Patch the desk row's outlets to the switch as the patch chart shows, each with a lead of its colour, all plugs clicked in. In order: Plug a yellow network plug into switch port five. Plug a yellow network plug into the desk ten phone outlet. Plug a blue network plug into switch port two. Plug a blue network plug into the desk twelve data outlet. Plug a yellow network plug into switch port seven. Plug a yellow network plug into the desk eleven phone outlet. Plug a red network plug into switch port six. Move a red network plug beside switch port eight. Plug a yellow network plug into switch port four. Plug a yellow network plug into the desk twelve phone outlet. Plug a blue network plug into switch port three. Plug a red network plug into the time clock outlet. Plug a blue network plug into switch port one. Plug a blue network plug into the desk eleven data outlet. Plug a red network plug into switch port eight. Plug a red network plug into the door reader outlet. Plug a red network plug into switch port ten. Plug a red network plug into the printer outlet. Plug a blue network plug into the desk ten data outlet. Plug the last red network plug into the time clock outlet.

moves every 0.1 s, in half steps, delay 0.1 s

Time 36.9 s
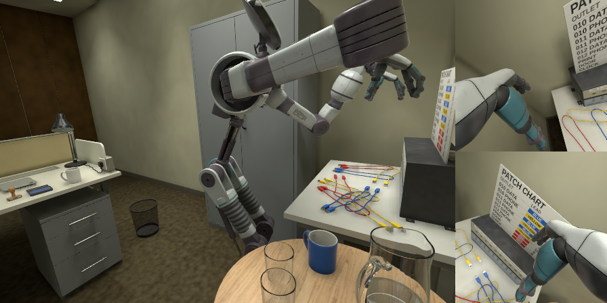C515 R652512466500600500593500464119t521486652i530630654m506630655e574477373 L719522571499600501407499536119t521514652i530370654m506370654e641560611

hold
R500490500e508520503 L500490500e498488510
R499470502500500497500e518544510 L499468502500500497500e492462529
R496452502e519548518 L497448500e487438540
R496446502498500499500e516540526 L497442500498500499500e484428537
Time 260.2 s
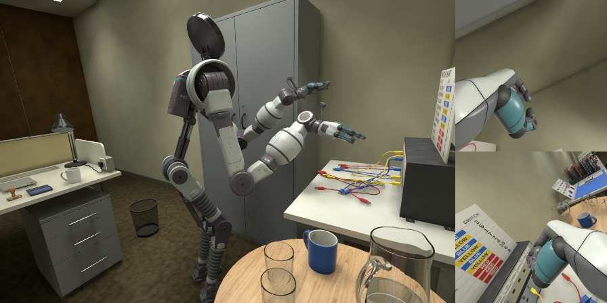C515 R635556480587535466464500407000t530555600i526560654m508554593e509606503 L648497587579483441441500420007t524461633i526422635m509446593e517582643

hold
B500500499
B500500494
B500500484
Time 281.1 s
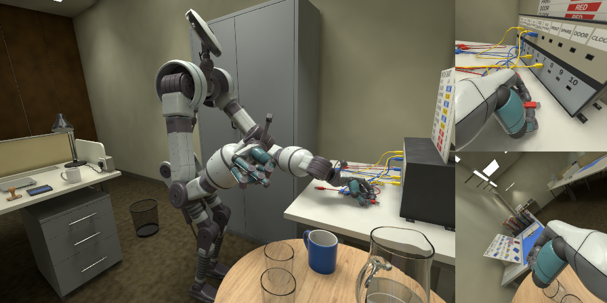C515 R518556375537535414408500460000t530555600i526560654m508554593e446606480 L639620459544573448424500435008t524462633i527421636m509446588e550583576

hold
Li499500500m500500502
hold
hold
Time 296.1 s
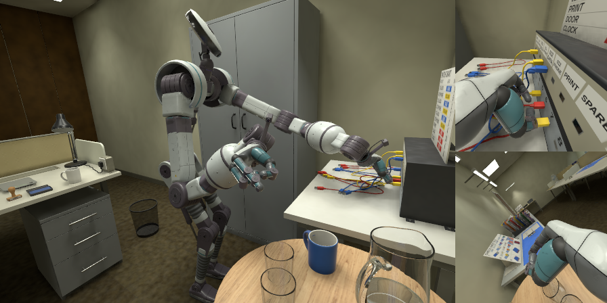C515 R518556375537535414408500460027t525531647i522602659m508554593e446606480 L671607480551581472453499412005t524460633i526423635m508446594e582546572

Rt498469499 Li500501500
Rt499487497 Lm501499500
Lt500501501i500501500
Rt500505501i500498501 L498498499t500500501
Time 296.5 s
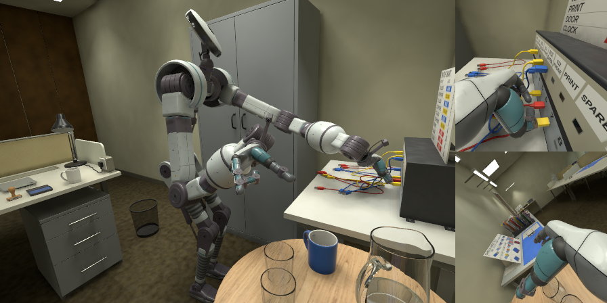C515 R518556375537535414408500460084t521487652i521629653m508554593e446606480 L671607480551581472453500412005t524460633i527424635m509445593e581546572

Rt500510502i500495502 L484480501
Rt500513501i500492501 L463458504e515492528
Rt500512500i500490501 L435444496t500499499m500501499e514492529
Rt500510500i500491500 L418444489e506502519
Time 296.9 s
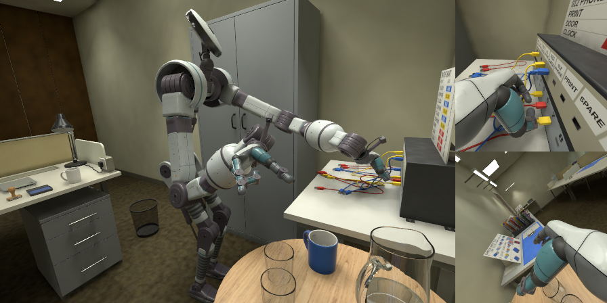C515 R518556375537535414408500460068t521499654i522620656m508554593e446606480 L665601480552581472453500412005t524460634i527425635m509445594e584545577

Rt500509500i500493499 L442468489e488526504
Rt500508499i500493499 L480490493i500499500e473546493
Rt501509494i500492500 L500500497e465552488
Rt502510486i500491495 Le460552487
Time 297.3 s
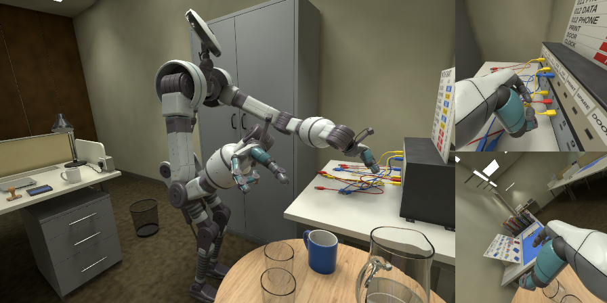C515 R518556375537535414408500460051t522511653i522610655m508554593e446606480 L655595478551581472453499412004t524459633i527424635m509446593e579553577

Rt502510484i501490490 Le458550483
Rt501506487i502490485 Le457550482
Rt500506492i502491485 Le453548480
Rt500508497i502492491 Le451544476
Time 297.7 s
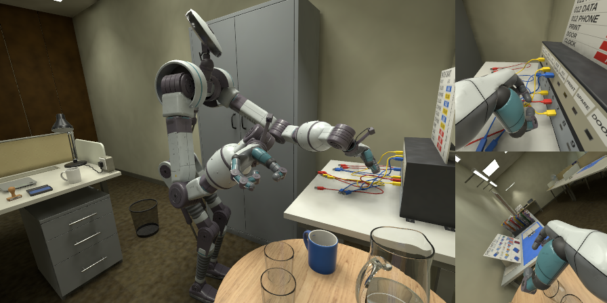C515 R518556375537535414408500460031t524523636i523595641m508554593e446606480 L655594478550582472453499412004t524459633i527424635m509446593e570564573

Rt500510498i501491496 Le451540473
Rt500508500i501490500 L480494498t500502500i500498500
Ri501489500 L436474487499500494500
Rt501503500i501495500 L402458480497502491500
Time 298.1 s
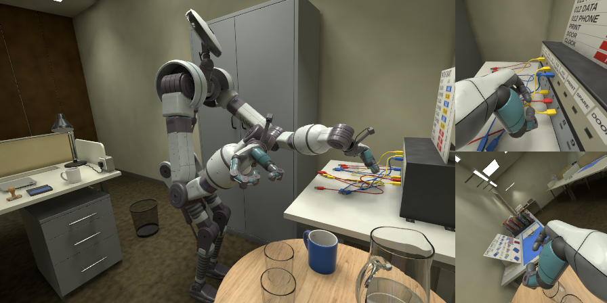C515 R518556375537535414408500460015t524533633i525583636m508554593e446606480 L652593478551581472453499412006t524460633i527423635m509446593e562571570

Rt500505500i500496500 L387458477496506488500
Rt501500498i501495498m500500499 L387456480493508485500e471534517
Rt500497500i500499500m500500501 L389454484491510484500e476530520
Rt500499500m500500501 L392452490490510483500e478528521
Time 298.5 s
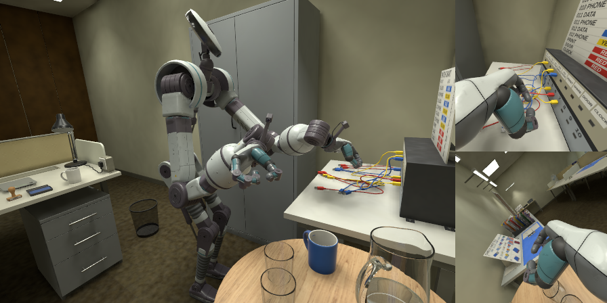C515 R518556375537535414408500460009t524536633i527576635m508554592e446606480 L628583473557575465448500414007t524461633i527422635m509446593e556578574

Rt500503501 L393448493488512482500e480526522
Rt500503500i500499500 L393444499487512481500e481522523
Rt500506497i501493497m500500497 L397438504487512481500e485518521
Rt500502500i500501500m500500499 L401436509487514481500e491514520
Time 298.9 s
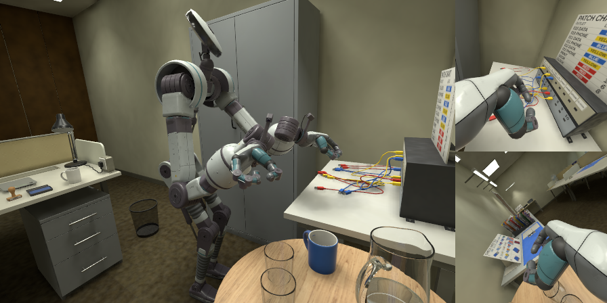C515 R518556375537534414408500460008t525537633i526577635m508554593e446606480 L605570472563562454441500419007t524461633i527422635m509446593e552583579

Ri500502501 L405434514487514481500e466530513
Rm500500501 L410428517485512482500e421552501
Rm500500501 L412424521485512482500e400558493
L416418526485510482500e420544496
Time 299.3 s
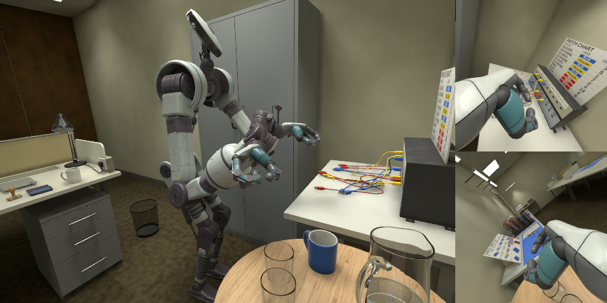C515 R518556375537535414408500460006t525539633i527577636m508554592e446606480 L584554475565548441433500426007t524461633i527422635m509446593e538592580

L419416532487508484500
L430418534489506488500e496500492
L444428532491506491500e522484489
L456440525e524482483
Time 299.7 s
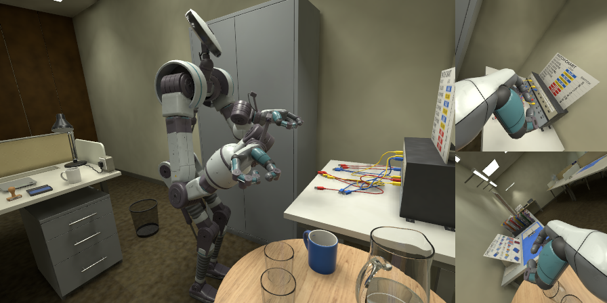C515 R518556375537534414408500460006t525539633i527577636m508554593e446606480 L568535482565537433428500430007t524461633i527422635m509446593e535594578

L467454519e504490476
L480470511498500499500e486500478
L492488504e488504489
Le497502498
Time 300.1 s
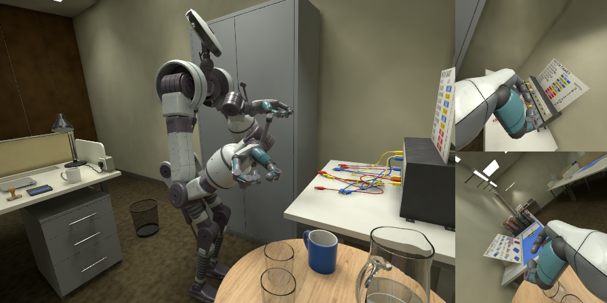C515 R518556375537535414408500460006t525539633i527577636m508554593e446606480 L562527486565535432428500431007t524461633i527422635m509446593e535593575

L500498500
hold
B500500502
B500500509
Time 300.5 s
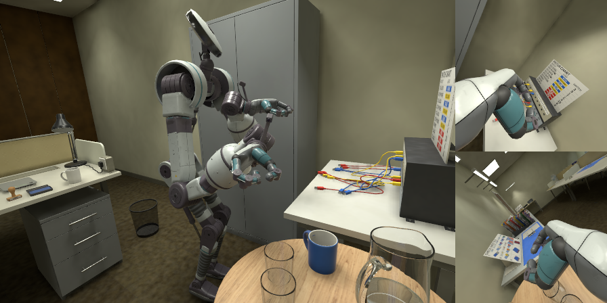C515 R518556375537535414408500460006t525539633i527577636m508554593e446606480 L562527486565534432428500431007t524461633i527422635m509446593e535593575

B500500520
B500500532
B500500543
B500500552
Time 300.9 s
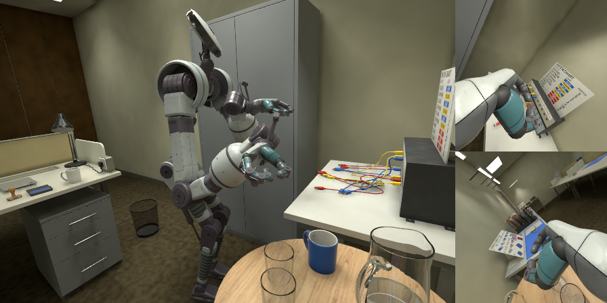C515 R532556380544535417411500454006t525539633i527577636m508554593e454606480 L567526494570534437433500426007t524461633i527422635m509446593e534593582

B500500560
B500500566
B501500572
B501500575
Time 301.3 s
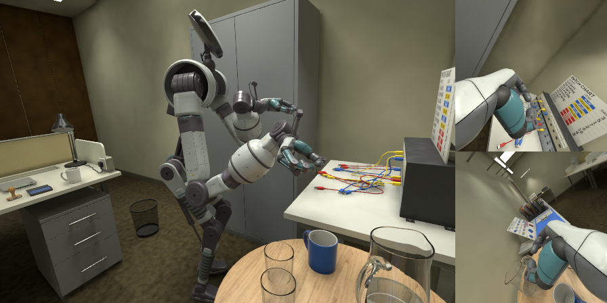C515 R566556399558535426422500438006t525539633i527577636m508554593e471606482 L579526517580534451448500415007t524461633i527422635m509446593e529593598

B500500577
B500500578
B500500576
B500500572
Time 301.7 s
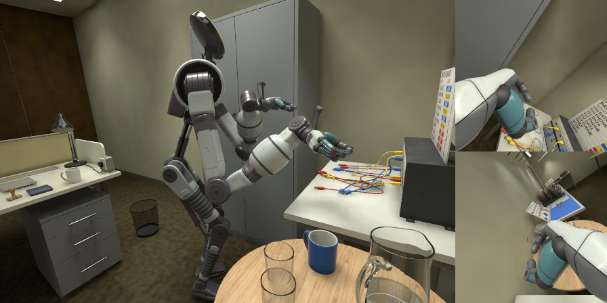C515 R602556431574535442438500421006t525539633i527577636m508554593e491606489 L587526549589534471469500405007t524461633i527422635m509446593e520593616

B500500567
B500500561
B500500554
B500500544
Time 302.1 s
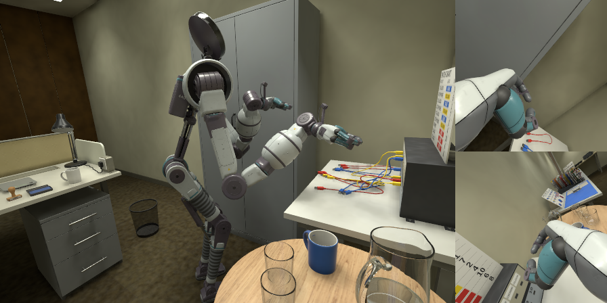C515 R626556463584535458455500411006t525539633i527577636m508554593e505606498 L588527576593534489489500401007t524461633i527422635m509446593e509593628

B501500534
B501500523
B500500512
hold
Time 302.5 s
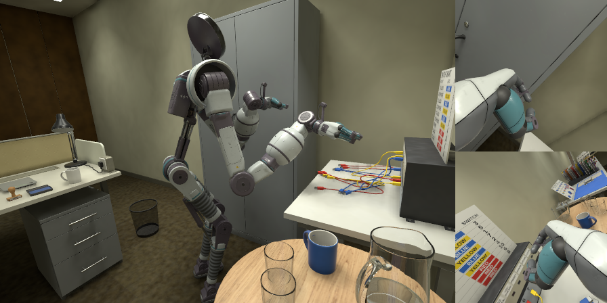C515 R636556480587535466464500407006t525539633i527577636m508554593e510606503 L587527589594534498498500400007t524461633i527422635m509446593e505593632

hold
hold
hold
hold
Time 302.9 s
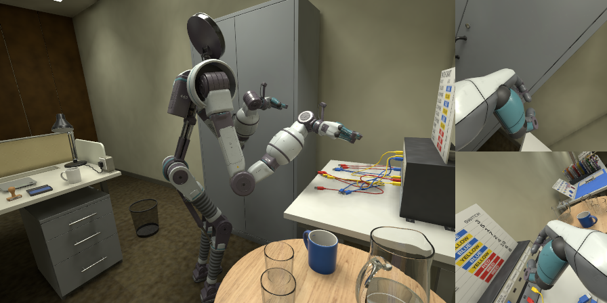C515 R635556480588535466464500407006t525539633i527577636m508554593e510606502 L587526589594534498498500400007t524461633i527422635m509446593e505593632

hold
hold
R498498503
R490486522
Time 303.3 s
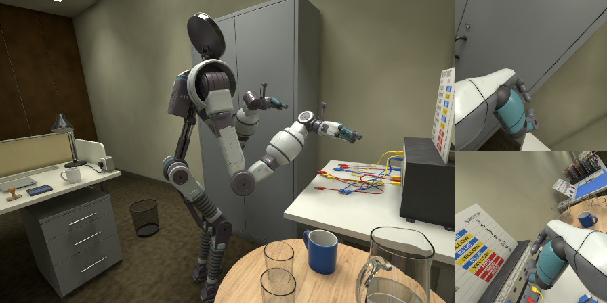C515 R635556481588535466464500407006t525539633i527577636m508554593e510606503 L587526589594534498498500400007t524461633i527422635m509446593e505593632

R480474547
R469474579500498500500e505504538
R463480601502492501500t500499500i500501500e496506541
R466486598503474507500t500498500i500502500e487504505
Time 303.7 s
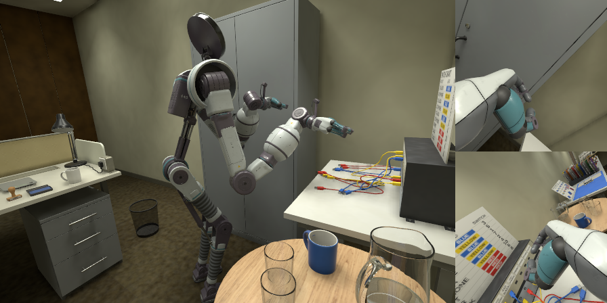C515 R629551496588535469467500406007t525539633i527578636m508554593e510607510 L587527589594534499498500400007t524461633i527422635m509446593e505593632

R473492588506458512500e479502473
R479496576507448515500e476500464
R484496569506444516500e479496463
R490500564505442518500e485494455
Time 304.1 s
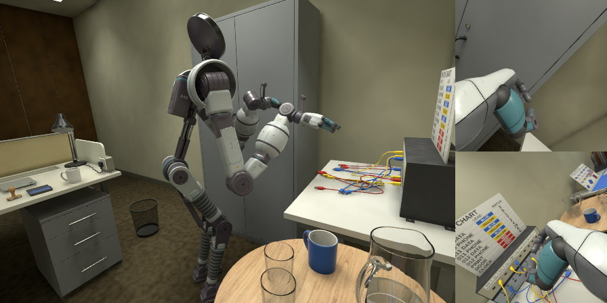C515 R625550515589545502501503400009t524537633i527579636m508554593e506607504 L587526589594534498498500400007t524461633i527422635m509446593e505593632

R494502561503442517500e494490449
R499506558502442518500e502488445
R503510556499442519500e510484441
R507516553497440518500e513480436
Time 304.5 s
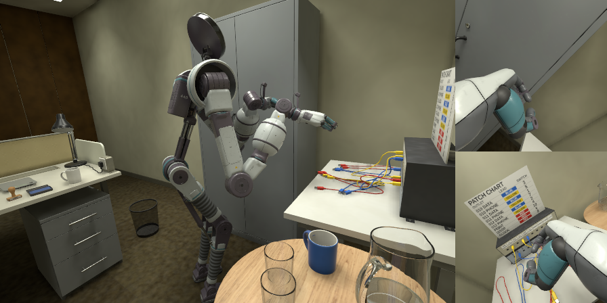C515 R624551530574556537541507409009t524537633i527579636m508554593e507605493 L587526589594534498498500400007t524461633i527422635m509446593e505593632

R510528548497440518500e514476431
R512536542496442517500e510472426
R515546535494442515500
R514558525492442514500
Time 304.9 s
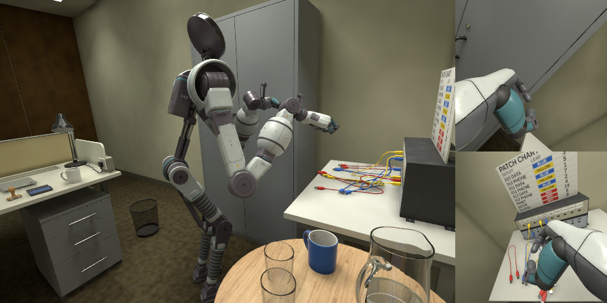C515 R626560541545565561574511434009t524537633i527579636m508554593e509599479 L587526589594534498498500400007t524461633i527422635m509446593e505593632

R515566518491442513500
R515572510489444512500
R514578508488446511500
R511594505490452508500
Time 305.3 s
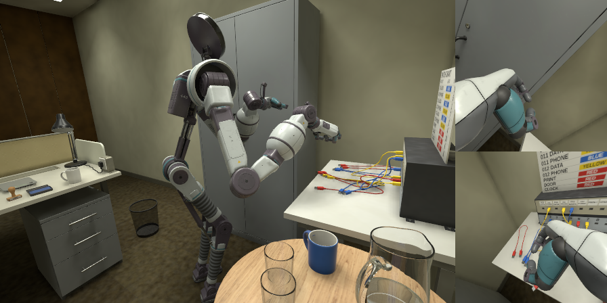C515 R627576545511574566594514469009t524537633i527579636m508554593e512590463 L587526589594534498498500400007t524461633i527422635m509446593e505593632

R510606502493464507500
R506616502495480504500
R503618500
R500612500
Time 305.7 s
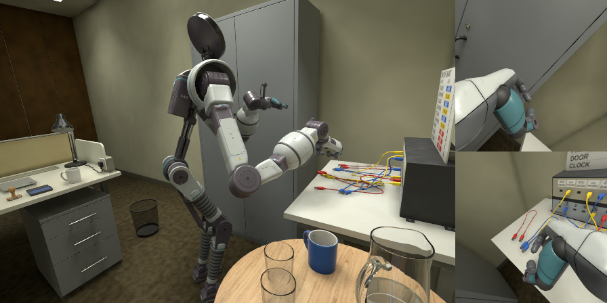C515 R628600546496577564597517485009t524537633i527579636m508554593e508589460 L587527589594534498498500400007t524461633i527422635m509446593e505593632

R501594498
R498572499
R498552499
R501526498
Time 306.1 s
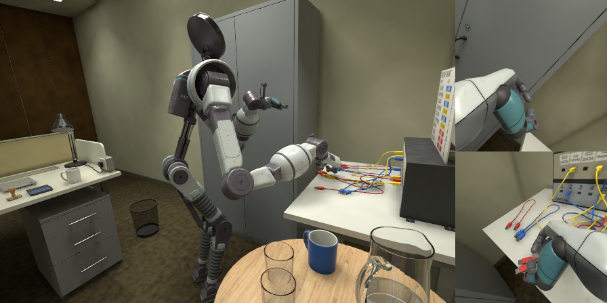C515 R628616546497577564597517485009t524537633i527579636m508554593e503592463 L587526589594534498498500400007t524461633i527422635m509446593e505593632

hold
hold
hold
R505504511492498497500
R510508521485496497500
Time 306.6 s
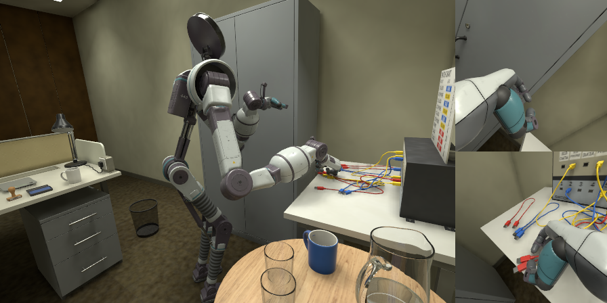C515 R628618546497577564598516485009t524537633i527579636m508554593e503593464 L587526589594534498498500400007t524461633i527422635m509446593e505593632

R507508522488498499500
R501506516496500499500t500503500i500498500
R498508510t499505500i500495500
R498510506t499504501i500495500
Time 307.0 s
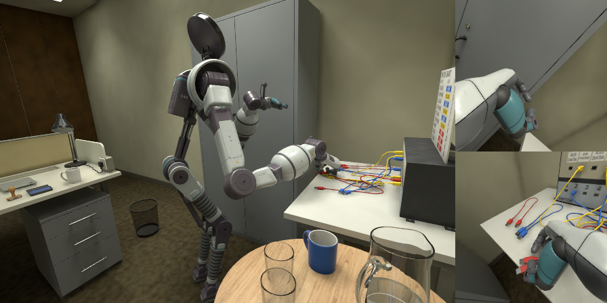C515 R629619549497581558598514485006t525539632i527578636m508554593e506593466 L587527589594534498498500400007t524461633i527422635m509446593e505593632

Rt499502501i500494500
Ri501495500
R509508497t499501501i500499499
R519508494t499500500i501496497m500500499
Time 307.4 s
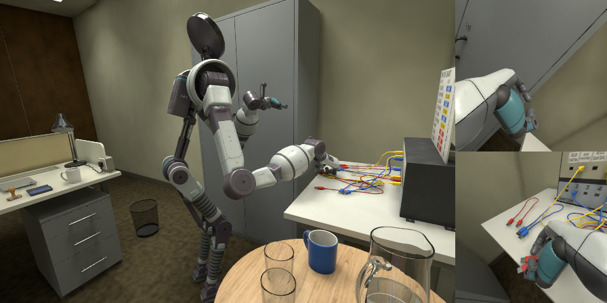C515 R629619550498581558598514485001t526542632i527573636m508554593e506593466 L587526589594534498498500400007t524461633i527422635m509446593e504593632

R530508489t500508496i502490494m500500497
R539506486t500515493i503484491m500499496
R535502488t501516492m500500496
R524500490t501512494i502489495
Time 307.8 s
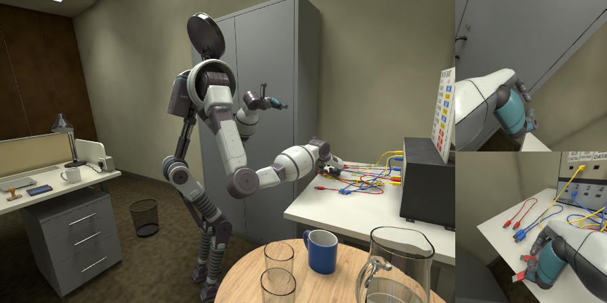C515 R636620547497581558598514485001t525541633i527571634m509554590e511592466 L587527589594534498498500400007t524461633i527422635m509446593e505593632

R513500492t501504498i501496498m500500501
R505500493t500500499i500501500m500500503
Rt500499500
Rt500498500i500502500
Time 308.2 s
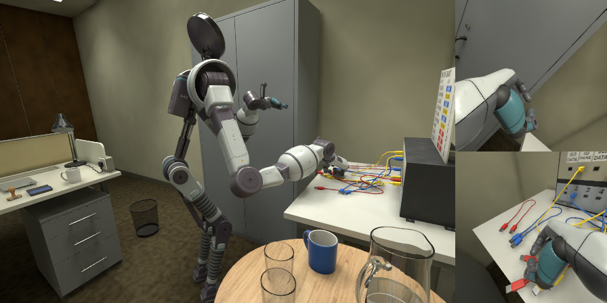C515 R638620546497581558598514485001t526541633i527571634m509554590e512592466 L587526589594534498498500400007t524461633i527422635m509446593e505593632

Ri500502500
Rt500497500i500503500
hold
hold
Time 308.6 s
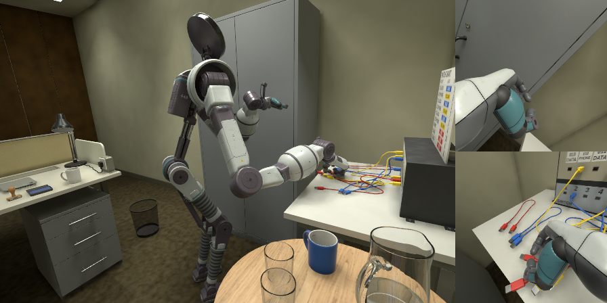C515 R638620546497581558598514485005t526538633i527574634m509554591e512592466 L587526589594534498498500400007t524461633i527422635m509446593e505593632

hold
R497504508511526495500
R495506514523548492500t499503501i500499501m500500502e420556573
R494508513517536493500t499506501i500496501e438540554
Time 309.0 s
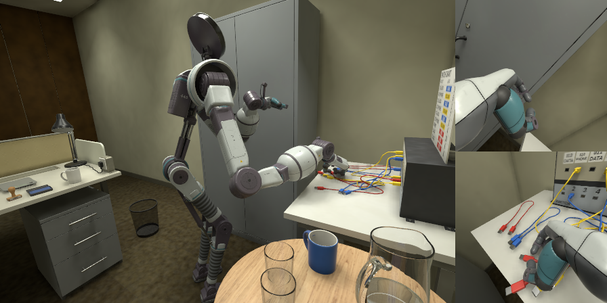C515 R638620547507578563596513474007t525538633i527575635m509554591e504598473 L587527589594534498498500400007t524461633i527422635m509446593e505593632

R498502506506514495500e478514521
R500506503t499501500i500495500
Rt500507496i501493496m500500499
R503506500t501515492i503487492m500500496
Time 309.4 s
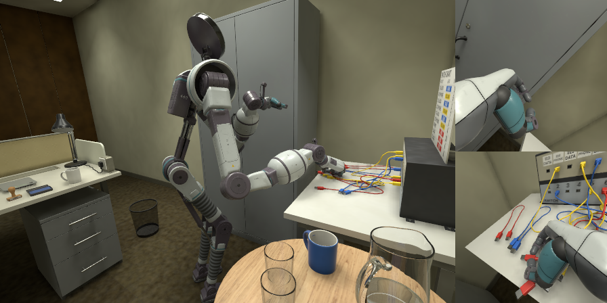C515 R638620548516574566593512464002t525540634i527571636m509554593e501600476 L587526589594534498498500400007t524461633i527422635m509446593e505593632

R506504499t502521489i504482488
R507502500m500500496
R508500499i503482489m500500497
Rt502515493i503487492m500500499
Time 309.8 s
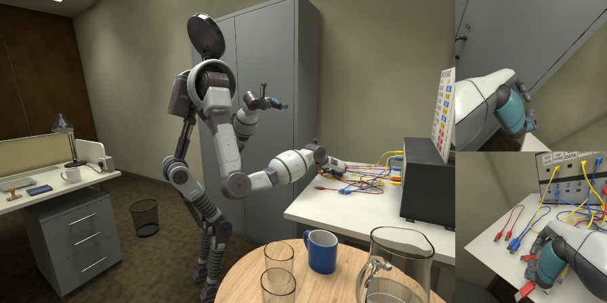C515 R639620548516574566593512464000t524542633i527571636m509554588e502599476 L587526589594534498498500400007t524461633i527422635m509446593e505593632

R502502497t501505498i501498497m500500503
Rt500497500i499505499m500500506
R501500498t500496501i498506500
Rt499495501i498506500
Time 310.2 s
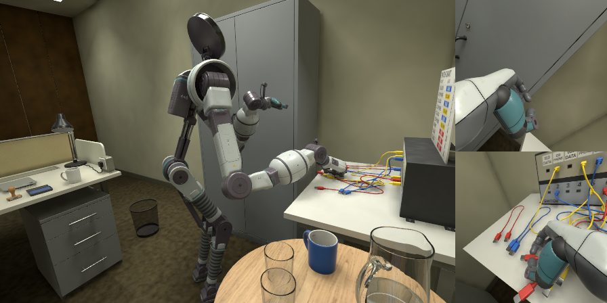C515 R640621547516574566593512464003t524541633i527575635m509554592e503599476 L587526589594534498498500400007t524461633i527422635m509446593e505593632

Ri499503500
R500500500498502499500t500499500
R498500499496510488500t500501500i500499500
R497500500494516477500
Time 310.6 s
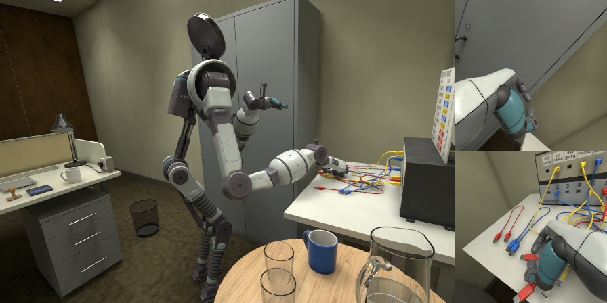C515 R640620547518574565592510462008t524538633i526579635m509554593e500601478 L587526589594534498498500400007t524461633i527422635m509446593e505593632

R498502503495512482500
R499504504
hold
hold
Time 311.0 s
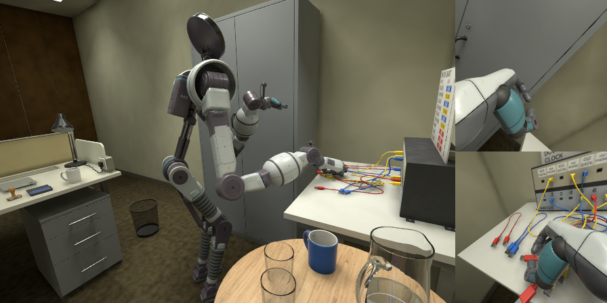C515 R640621547530573561590500456007t524539633i526578635m509554593e495603483 L587526589594534498498500400007t524461633i527422635m509446593e505593632

hold
R500500500t500503500i500497500
Rt500504500i501495501
Rt500504500i501495500
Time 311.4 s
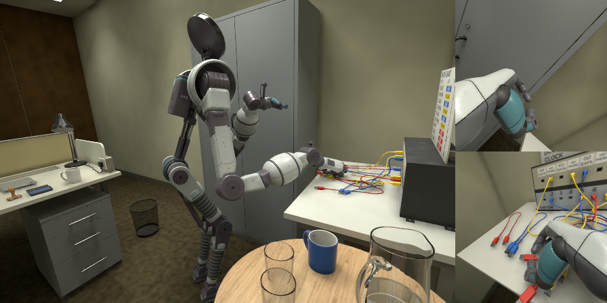C515 R640621547530573561590500456005t524540634i526576635m509554593e495603483 L587526589594534498498500400007t524461633i527422635m509446593e505593632

Rt500504500i501495500
Rt500503498i500496498m500500499
Rt501511494i502489494m500500497
Rt502518490i503482490m500499496
